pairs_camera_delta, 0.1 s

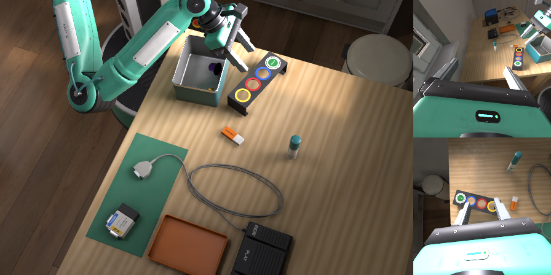R 96 -197 1218, 59 56 58, -30 82 -48, 56. L 398 -455 1140, -21 98 -5, -80 -14 58, 110. Camera 1973, -4 -44 -90

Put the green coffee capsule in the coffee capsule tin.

R: position x=+36 y=-14 z=+28 rotation rx=+3.0 ry=-2.2 rz=+1.5 | L: position x=+0 y=+0 z=+0 rotation rx=-0.1 ry=+0.1 rz=+0.0
